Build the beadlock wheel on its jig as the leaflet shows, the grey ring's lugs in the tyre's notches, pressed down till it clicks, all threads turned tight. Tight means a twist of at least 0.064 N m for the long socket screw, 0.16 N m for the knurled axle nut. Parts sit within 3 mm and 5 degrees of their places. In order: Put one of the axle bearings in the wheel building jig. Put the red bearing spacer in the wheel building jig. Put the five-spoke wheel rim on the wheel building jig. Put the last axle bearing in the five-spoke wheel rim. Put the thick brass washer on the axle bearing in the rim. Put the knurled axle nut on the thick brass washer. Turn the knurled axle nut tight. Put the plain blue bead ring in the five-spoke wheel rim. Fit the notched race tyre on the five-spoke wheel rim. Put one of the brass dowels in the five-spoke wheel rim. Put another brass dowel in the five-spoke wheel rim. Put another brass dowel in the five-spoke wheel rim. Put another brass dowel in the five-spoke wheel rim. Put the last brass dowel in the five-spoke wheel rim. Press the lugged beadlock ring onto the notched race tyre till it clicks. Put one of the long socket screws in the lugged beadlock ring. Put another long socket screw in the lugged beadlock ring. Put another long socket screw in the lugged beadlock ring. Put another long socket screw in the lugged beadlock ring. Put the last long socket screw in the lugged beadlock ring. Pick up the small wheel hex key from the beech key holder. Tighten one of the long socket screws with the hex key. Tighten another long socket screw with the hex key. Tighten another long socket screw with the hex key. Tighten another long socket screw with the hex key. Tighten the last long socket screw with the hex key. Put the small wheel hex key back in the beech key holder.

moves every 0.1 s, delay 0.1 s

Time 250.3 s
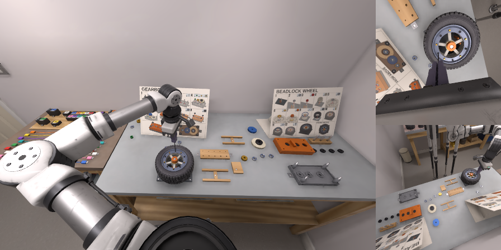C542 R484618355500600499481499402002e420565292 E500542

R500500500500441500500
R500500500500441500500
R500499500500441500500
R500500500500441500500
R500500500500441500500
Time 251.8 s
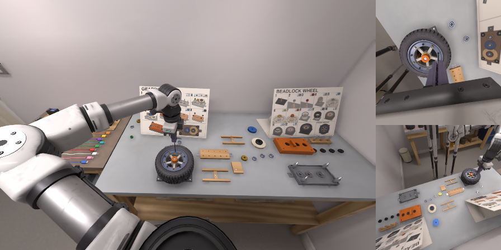C542 R484618355501600499512500599002e422551290 E500542

R500504500500498500500
R500504500
hold
R500504500
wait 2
R500501500
R500499500
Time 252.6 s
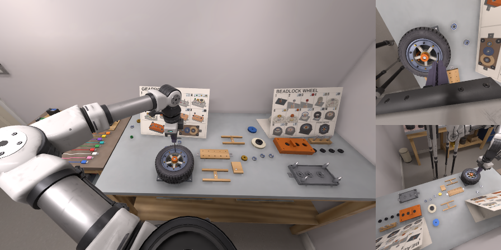C542 R484618355500600500507500600002e422552290 E500542

hold
R501501500
R501503500
R500504500
hold
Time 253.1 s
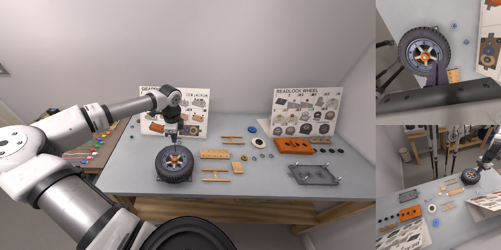C542 R484618355500600499507501600002e422552290 E500542

R500502500
hold
hold
R500502500500525500500e497511502
R500502500500549500500
R500502501500559500500
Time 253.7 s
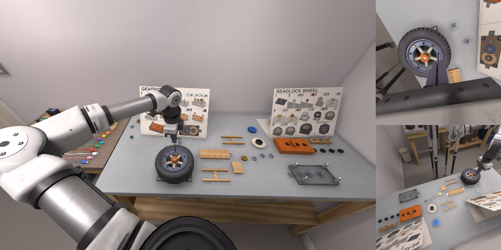C542 R484619355500600500521500598002e421554290 E500542

R500502501500560500500
R500502501500561500500
R500502501500561500500e496519502
R500502501500561499500
R500502501500561499500
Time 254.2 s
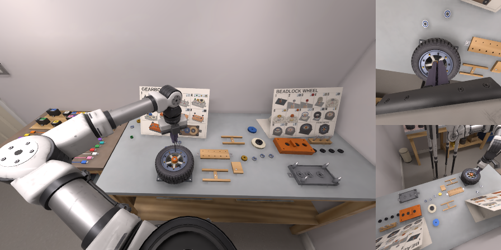C542 R484619355500600499597501526002e420562292 E500542

R500502500500561500500
R500502500501561500500
R500502500500561499500
R500502501500560499500
R500502501500560500500
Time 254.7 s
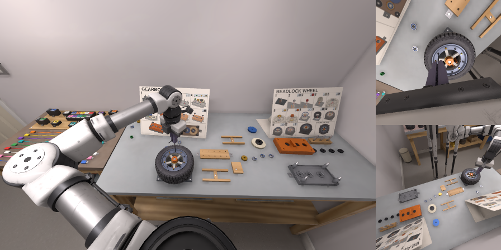C542 R484619355500600499566500425002e419568293 E500542

R500502500500561500500
R500501500500561500500e499513501
R500501500500561500500
R500501501500561500500e500502500
R500501501500561500500e500491498
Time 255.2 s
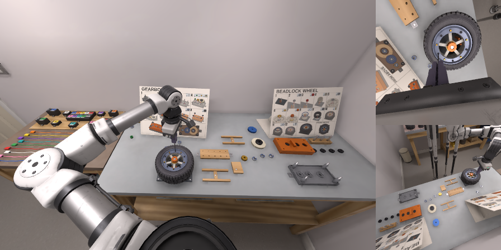C542 R484619355499600500461500408002e419573294 E500542

R500501501500560500500
R500501500500560500500
R500501500500560500500
R500501500500556500500
R500501501500536500500
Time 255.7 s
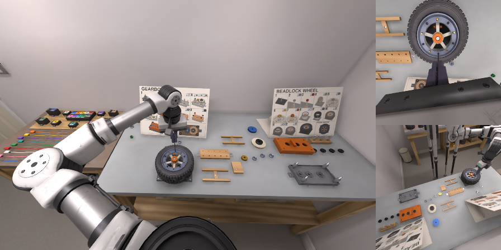C542 R484619355500600500400500494002e419573293 E500542

R500501501500514500500
hold
hold
R500501500500491501500
R500500500500484501500
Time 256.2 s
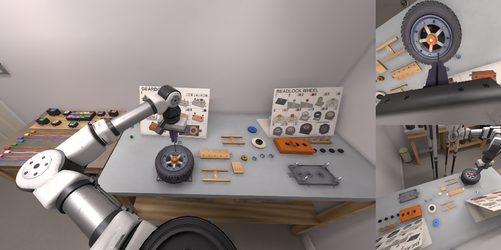C542 R484619355501600500403501526002e419575294 E500542

R500498501500488500500
R500495500500491500500
R500491500500475500500
R500490499500454500500
R499493497500444500500
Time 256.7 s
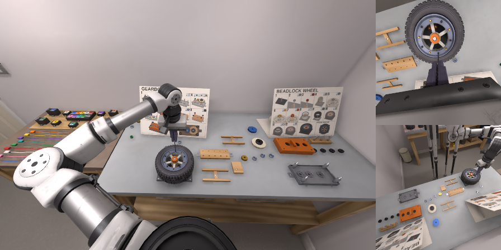C542 R484617355500600500400500496002e419572294 E500542

R498496495500442500500
R497499493500442500500
R496500490500442500500
R496500488500442500500
R496500487500442500500
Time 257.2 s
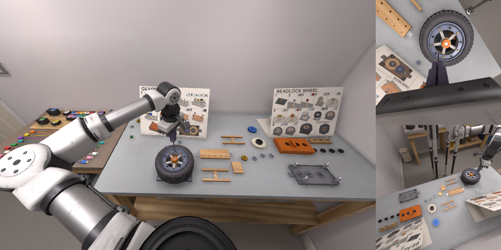C542 R483615352500600500455500411002e418565289 E500542

R495500485500442500500
R495500484500442500500
R494500484500442500500e496487482
R494500484500442500500
R494500485500442500500
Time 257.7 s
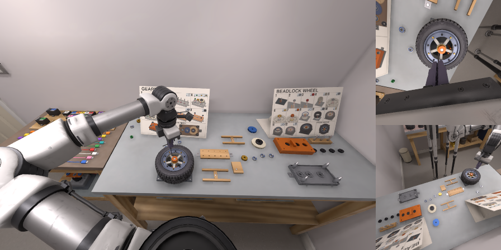C542 R480615344500600499557500418002e416557281 E500542

R495500485500442500500
R496500486500442500500e497493484
R496500487500442500500e496499486
R496500489500441500500e497500488
R496500491500441500500e498500490
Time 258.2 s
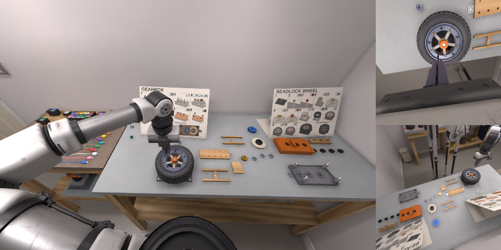C542 R477615337500600499599500511002e415551271 E500542

R498500494500442500500e499497492
R499500496500442500500e499501496
R499502498500442500500e500497496
R499503500500446500500e498505500
R500504501500466500500e497510503
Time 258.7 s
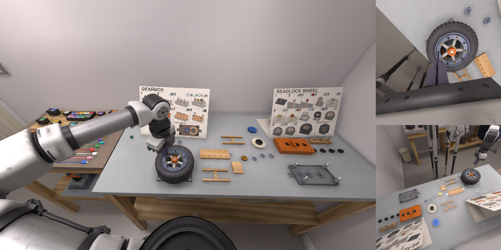C542 R476615333501600499537500593002e414550267 E500542

R500504501500487500500e498508502
R500503500
hold
hold
hold
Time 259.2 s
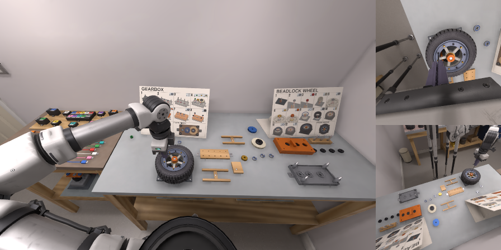C542 R476617334500600499507500600002e414553268 E500542

R500501500
R500503500
R501504500
R501504500
R500503500
hold
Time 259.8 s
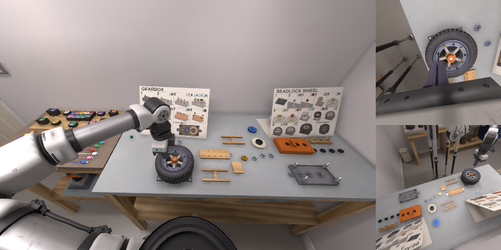C542 R476618334500600500507500600002e414554269 E500542

hold
R500501500500524500500
R500501501500549500500
R500501501500559500500
R500501501500559500500e496523506
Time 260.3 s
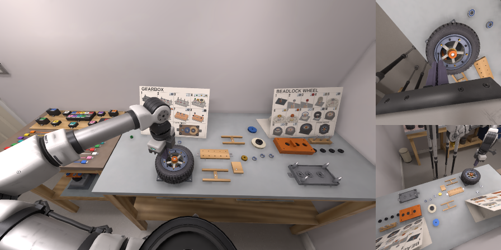C542 R476618334500600499550501587002e413557269 E500542

R500501501500560500500
R500501501500560499500
R500501501500560499500
R500501501501560499500
R500501501501560499500
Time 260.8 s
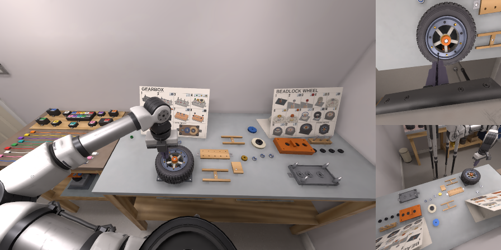C542 R476618334500600498600500495002e411567272 E500542

R500501501501560500500
R500501501500560500500e498508500
R500501501500560499500e500499499
R500501501500560499500
R500501500501560499500
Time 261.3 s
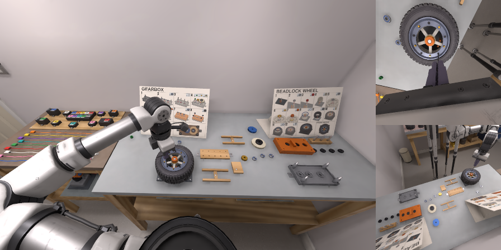C542 R476618334500600499540499409002e411571273 E500542

R500501500501559500500e500499498
R500501501500559500500e500493498
R500501501500560500500
R500501501500560500500e500501500
R500501500500559500500e500496498
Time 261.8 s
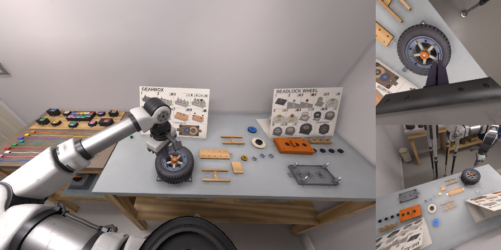C542 R476618334500600500436499423002e411572273 E500542

R500501500500559500500
R500501500500560500500
R500501501500560500500e500503501
R500501501500559500500e499494497
R500501500500555500500
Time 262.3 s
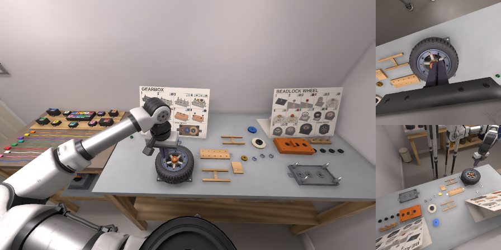C542 R476618334500600499402500522002e411573273 E500542

R500501501500535500500
R500501501500513500500
hold
hold
R500498500501497500500
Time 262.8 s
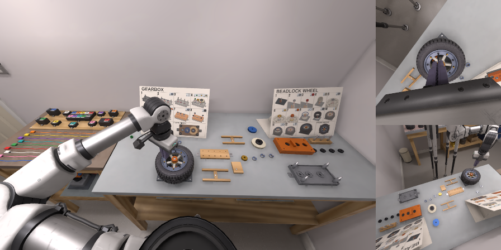C542 R476618334500600499420500560002e411573273 E500542

R499496500501490500500
R499496500501471500500
R500498499500452500500
R500500499500443500500
R500500500500442500500
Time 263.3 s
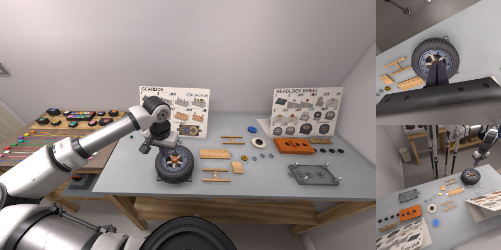C542 R476617334500600500401500513002e411569272 E500542

R500500500500442499500
R500500500500441499500
R500500500500441500500e503478495
R500499500500441500500
R500500500500441500500
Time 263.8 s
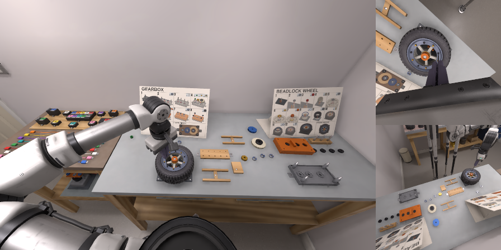C542 R476617334500600500442500418002e412560270 E500542

R500500500500441500500
R500500500500441500500
R500500500500441500500e502493499
R500500500500441500500e501498500
R500500500500441500500e500501500
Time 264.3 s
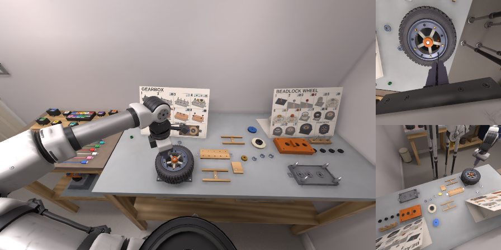C542 R476617334500600499546499411002e414551268 E500542

R500500500500441500500e500500500
R501499500500441500500e500498499
R500500500500441500500e500501500
R500500500500441501500e501497500
R500500500500441501500e499502500
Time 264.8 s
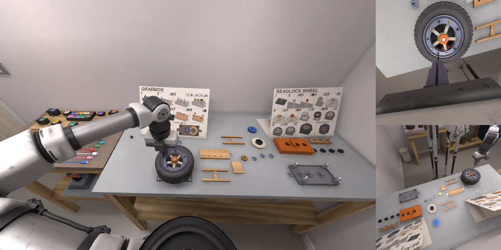C542 R476617334501600499600499501002e414551268 E500542

R500500500500441500500e500500499
R500500500500441500500e498505500
R500500500500441500500e500499500
R500500500500441500500e499502500
R500500500500445500500e500501500
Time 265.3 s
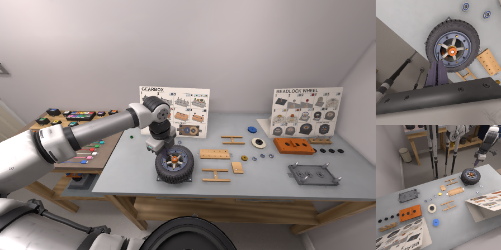C542 R476617334501600499545500589002e414551268 E500542

R500501500500465500500
R500503500
R500504500500498500500
R500504500
hold
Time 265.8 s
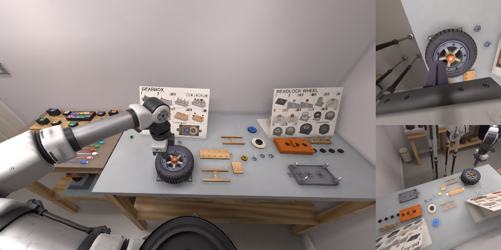C542 R476618334501600499505501600002e414551268 E500542

hold
R500501500500525500500
R500501500500549500500
R500501500500559500500e495522505
R500501501500560500500
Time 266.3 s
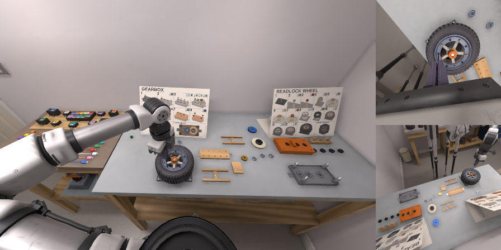C542 R476618334501600499548500588002e413554269 E500542

R500501501500560500500
R500501501500560500500
R500501500500560500500e497522505
R500501500500560499500
R500501500500560499500
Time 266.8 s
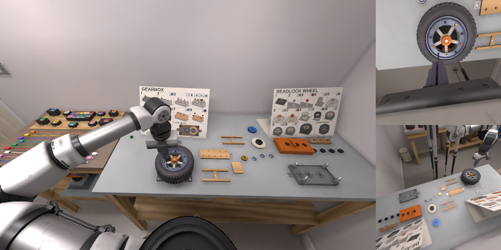C542 R476618334500600499600500496002e411565271 E500542

R500501500500560500500
R500501500500560500500
R500501500500560500500e500505501
R500501500500560499500e501496499
R500501500500560499500
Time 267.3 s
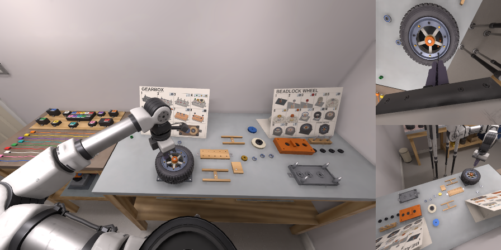C542 R476619334499600499541500409002e411572273 E500542

R500501500500559500500
R500501500500559500500e501497500
R500501500500560500500
R500501500500560500500
R500501500500560500500e500502500
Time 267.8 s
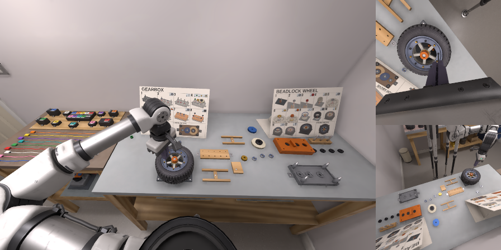C542 R476619334500600500437500422002e411572272 E500542

R500501500499560500500e500491498
R500501500500560500500
R500501500500559500500
R500501500500559500500
R500501500500556500500
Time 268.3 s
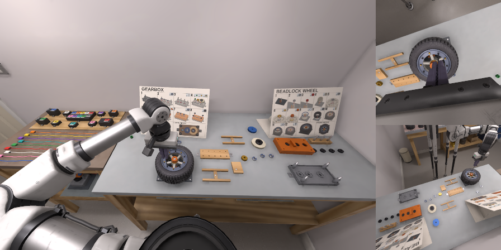C542 R476618334501600500402501521002e411573272 E500542

R500501500500536501500
hold
R500501500500502500500
hold
hold
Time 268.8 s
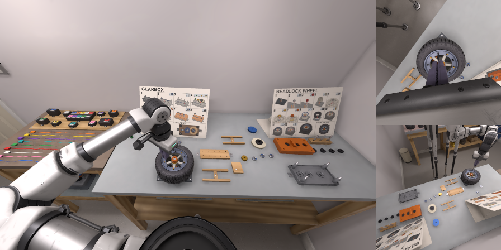C542 R476618334500600500420500560002e411577273 E500542

R500498500500496500500
R500496500500490500500
R500496500500471500500
R500498500500452500500
R500499500500443500500
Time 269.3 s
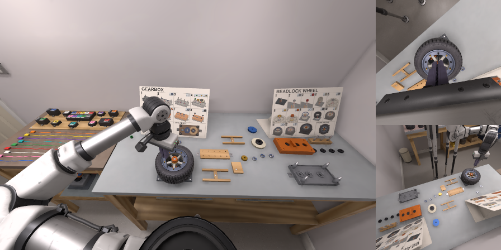C542 R476617334500600500406500534002e411575273 E500542

R500500500500442500500
R500500500500441500500
R500500500500441500500
R500500500500441500500
R500500500500441500500
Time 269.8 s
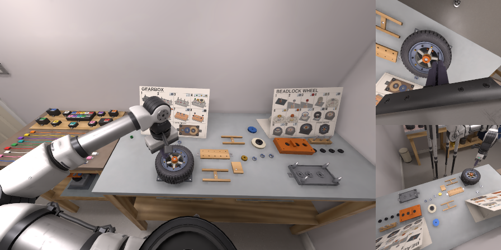C542 R476617334500600500426500433002e411567271 E500542

R500500500500441500500
R500500500501441500500
R500500500501441500500
R500500499500441499500
R500499500500441499500
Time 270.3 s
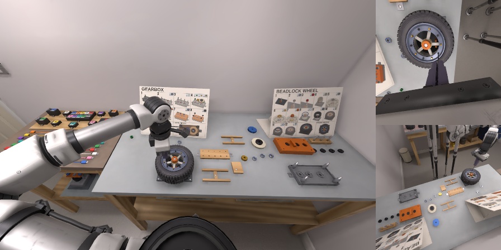C542 R476617334499600500526500403002e413557269 E500542

R500500500500441500500e504487498
R500500500500441500500e502494499
R501500500500441500500e501496500
R500500500500441500500e500501501
R500500500500441500500e501497499
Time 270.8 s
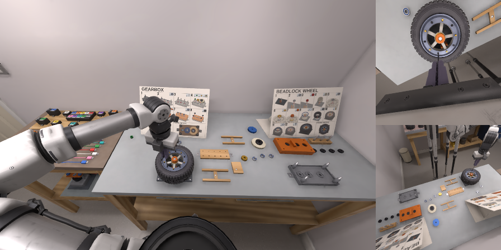C542 R476617333500600499598500479002e414551268 E500542

R500500501500441500500e499503500
R500500500500441500500e501499500
R500500500500441500500e499503500
R500500500500441501500e500499500
R500500500500441500500e501499500
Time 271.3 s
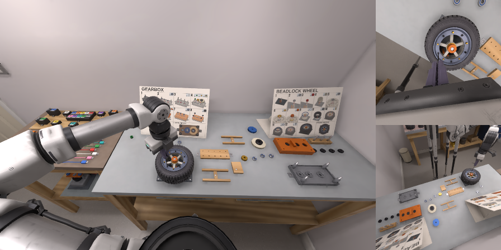C542 R476617334501600499563500577002e414551268 E500542

R500500500500445500500e499501499
R500501500500466500500
R500502500500488500500
R500504500500498500500
R500504500
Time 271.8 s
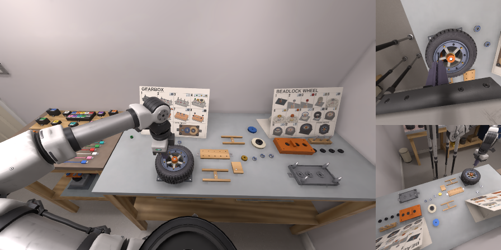C542 R476618334501600500505500600002e414551268 E500542

hold
hold
R500501500500524500500
R500501500500549500500e495520504
R500501501500559500500
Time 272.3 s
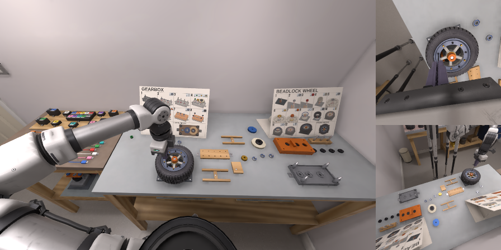C542 R476618334500600500528500596002e414553268 E500542

R500501501500560500500
R500501501500560500500
R500501500500560500500
R500501500500560499500e497520503
R500501500500560499500
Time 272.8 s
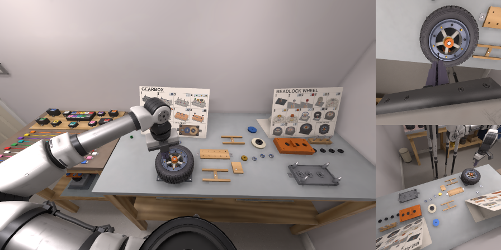C542 R476618334500600499598500518002e412562271 E500542

R500501501500560500500
R500501501500560500500
R500501500500560500500e499519504
R500501500500560499500e499509500
R500501500500560499500e500497498
